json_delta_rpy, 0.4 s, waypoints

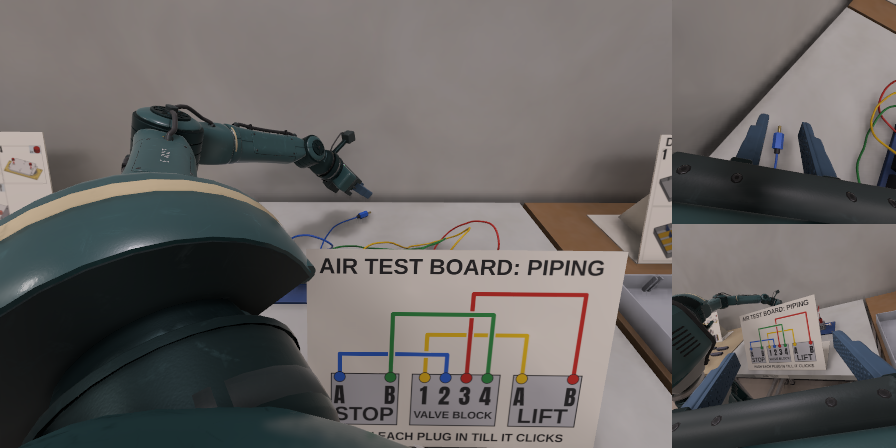R 352 -298 335, 20 98 -10, 96 -21 -16, 110. L 522 589 97, 72 -10 -69, -16 -99 -2, 36. Base. Head 55 40. Camera 78 70 544, 43 63 -64, 82 -57 0

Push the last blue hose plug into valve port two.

{"right": {"position": {"x": -0.1, "y": 0.1, "z": 0.1}}, "left": {"position": {"x": 6.0, "y": -0.3, "z": -29.1}, "rotation": {"roll": -1.9, "pitch": 0.8, "yaw": 2.5}}, "base": {"forward": 0.1, "left": 0.0, "turn_left": 0.0}, "head": {"pan": -0.1, "tilt": 0.0}}
